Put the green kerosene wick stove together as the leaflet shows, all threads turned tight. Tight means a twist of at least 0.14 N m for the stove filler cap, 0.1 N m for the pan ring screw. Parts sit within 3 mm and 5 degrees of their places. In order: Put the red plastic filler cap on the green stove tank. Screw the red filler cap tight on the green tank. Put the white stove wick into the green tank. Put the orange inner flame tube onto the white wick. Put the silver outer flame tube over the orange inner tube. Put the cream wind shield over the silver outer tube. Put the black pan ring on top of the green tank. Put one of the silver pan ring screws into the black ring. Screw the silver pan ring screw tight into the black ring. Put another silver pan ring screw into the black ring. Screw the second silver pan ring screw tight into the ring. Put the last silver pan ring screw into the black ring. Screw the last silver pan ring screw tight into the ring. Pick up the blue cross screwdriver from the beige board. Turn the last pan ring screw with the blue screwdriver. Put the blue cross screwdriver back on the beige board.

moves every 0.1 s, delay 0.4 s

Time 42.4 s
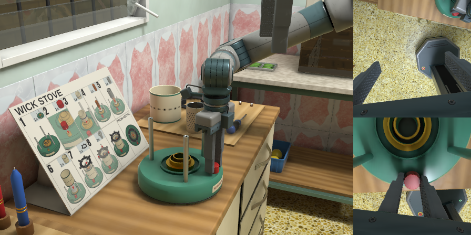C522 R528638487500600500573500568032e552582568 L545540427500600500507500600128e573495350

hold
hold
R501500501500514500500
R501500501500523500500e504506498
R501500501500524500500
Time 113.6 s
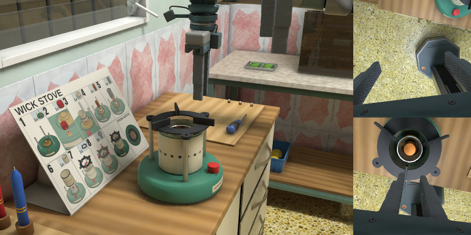C522 R520588502499600500534500594030e543525582 L545540426500600500507500600128e573495350

R523524581501493500500e544514570
R523524580501493500500
R523524580501493499500
R522524581500493499500
R522524581500493499500
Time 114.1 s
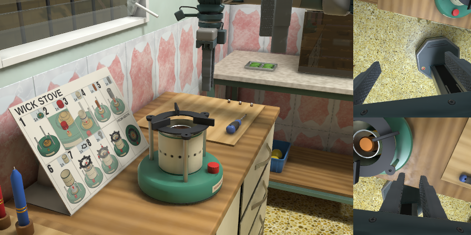C522 R528596533499600500525501597030e557531610 L545540427500600500507500600128e573495350

R522524581500493500500
R522524580501493500500e566505549
R522524581501493500500
R522523580501493500500
R522523580501493500500
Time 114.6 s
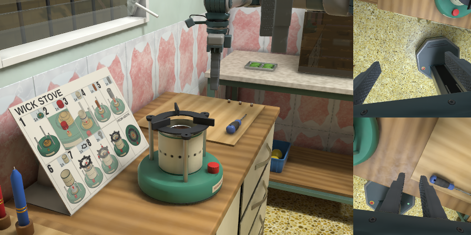C522 R536604560500600499517501599030e580536634 L545540427500600500507500600128e573496350

R522524580501493500500
R522524580501493500500
R521523581501493500500
R521523581501493500500
R522523580501493500500
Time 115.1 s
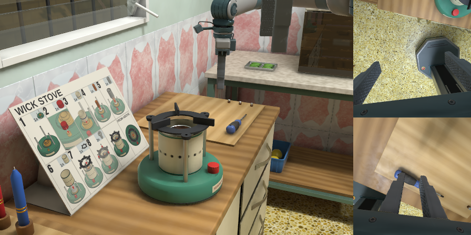C522 R544614591500600499508501600030e607538648 L545540427500600500507500600128e573496350

R522524580500493500500
R522524580500493500500
R522524580501493500500
R521525578501493501500
R519533569501493501500
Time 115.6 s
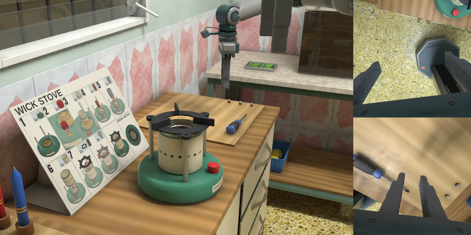C522 R552623621500600499498501600030e629537654 L545540427500600500507500600128e573496350

R515542555
R510542535
R506536519501498500500e489504500
R502523506e489502499
R501511501e493501499
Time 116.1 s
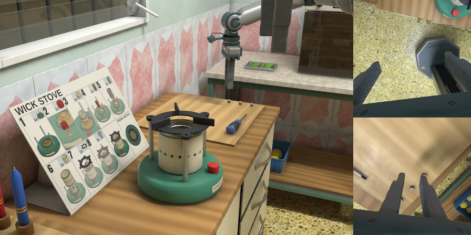C522 R560635650500600499489501599030e640537655 L545540427500600500507500600128e573496350

hold
hold
hold
hold
hold
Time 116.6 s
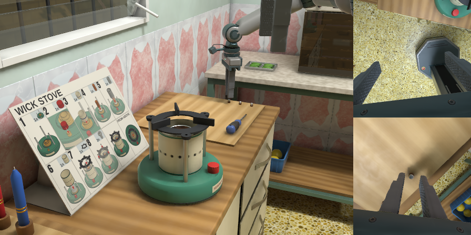C522 R561645654500600499487501599030e637538655 L545540427500600500507500600128e572496350

hold
R500499498
R500499496
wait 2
R501498498
hold
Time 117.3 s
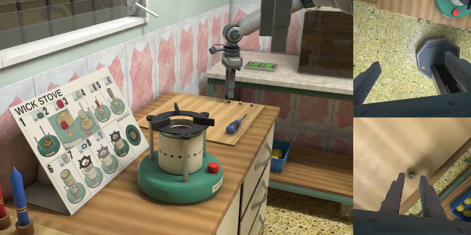C522 R561645654500600499487501599030e637538655 L545540427500600500507500600128e572496350

hold
R501503499
R501507499
R501511499
R501512500
hold
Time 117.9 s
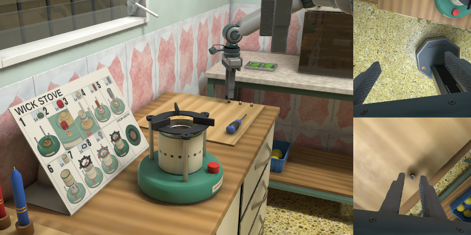C522 R561645654500600499487501599030e637538655 L545540427500600500507500600128e572496350

R501504499
hold
hold
R501499499
hold
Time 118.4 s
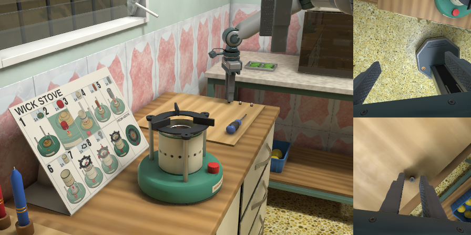C522 R561649654500600499487501599030e636539655 L545540427500600500507500600128e572496350

R501499500501500500493
hold
R501499499501500500493
hold
R501499499500500500494
hold
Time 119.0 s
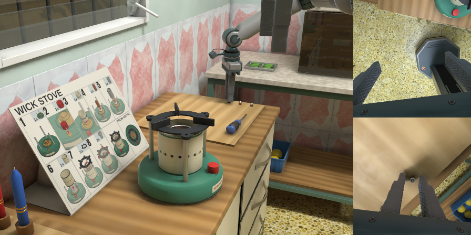C522 R561649654500600500487500599023e635539655 L545540427500600500507500600128e572496350

R501498499500500500496
hold
R501497499
R501492499
R501487499
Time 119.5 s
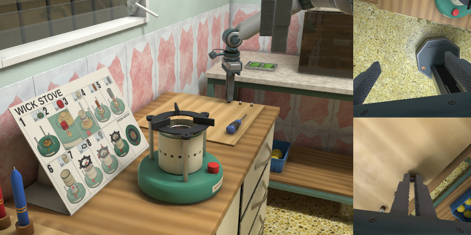C522 R561650654500600500487500599010e635539655 L545540427500600500507500600128e572496350

R501482499
R501480499
R501484499
R501490499
hold
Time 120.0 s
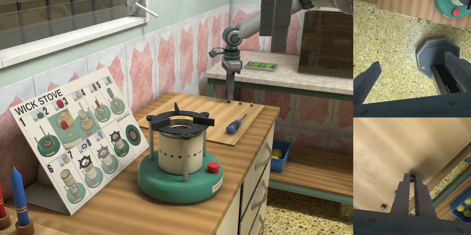C522 R562647654500600500487500599010e637539655 L545540427500600500507500600128e572496350

hold
hold
hold
R499496492500495500500
R497493484500488500500
R493486467500474500500
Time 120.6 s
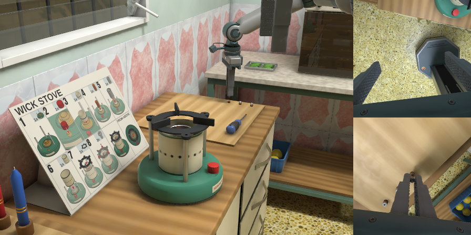C522 R561643654500600500487500599010e638538655 L545540427500600500507500600128e572496350

R489480452500462500500
R486475438500451500500
R484472430500445500500
R483470426499441500500
R483469425499439500500e464500494
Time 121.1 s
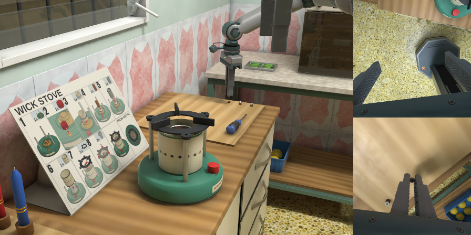C522 R559640646500600500467500594010e637538655 L545540427500600500507500600128e572496350

R483469424499439500500
R482469424500439500500
R482470424500439500500
R482470423500438500500
R483469424500438500500e440497479
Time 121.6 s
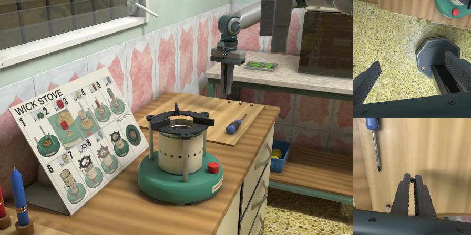C522 R552630619500600500411500545010e627538654 L545540427500600500507500600128e572495350

R483469424500438500500e437494475
R483469424500439500500e435491471
R483469424500439500500
R483470424500439500500
R483470424500439500500
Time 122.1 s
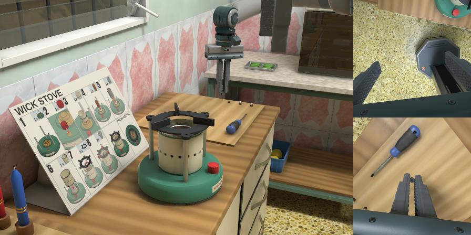C522 R544617588500600500409500458010e606538648 L545540427500600500507500600128e572495350

R483470424500438499500
R483469424499438499500e437486449
R483469424499438500500e441484444
R483469424499439500500e445482441 Le500500500
R483469424499439500500e448482437
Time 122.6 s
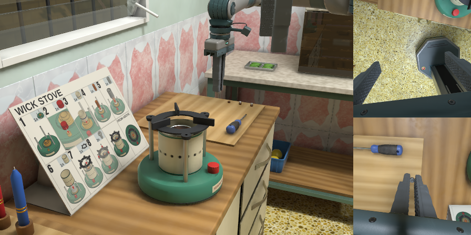C522 R536606559500600501468501405010e581534634 L545540427500600500507500600128e572495350

R483470424500439500500
R482470424500438500500
R483475426499440501500
R487498439499450500500
R491522456499463501500
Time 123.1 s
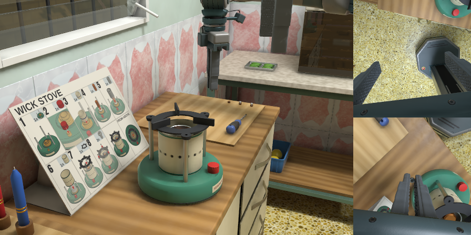C522 R528594530501600501548500412010e559527612 L545540427500600500507500600128e573495350

R495535475499478501500e488521475
R498534489
R500522497
hold
R502504500500500500500
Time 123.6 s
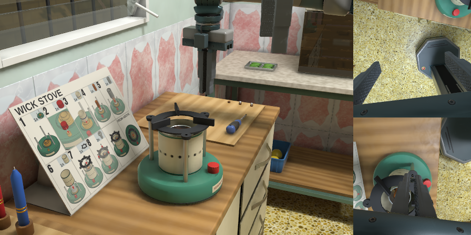C522 R523596510500600501586500449010e547529592 L545540426500600500507500600128e573495350

hold
hold
R501499501
hold
hold
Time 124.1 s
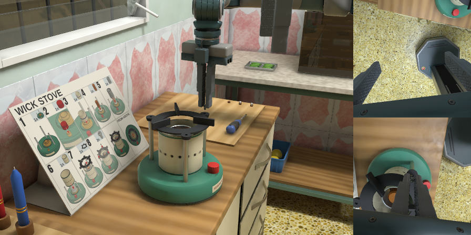C522 R523602509500600500588500452010e546531591 L545540427500600500507500600128e573495350

R501499502
R502499504
hold
hold
hold
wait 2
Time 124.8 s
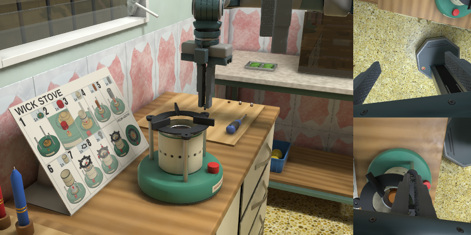C522 R523602510500600500588500452010e547531592 L545540427500600500507500600128e573495350

R501501501500499500500
R501503501500497500500
R501505500500496501500
R501506500500496501500
hold
hold
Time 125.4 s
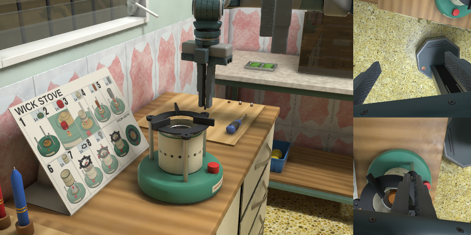C522 R523602510500600500588500453010e547532592 L545540427500600500507500600128e573495350

R501500501500499500500
hold
hold
hold
R501502500
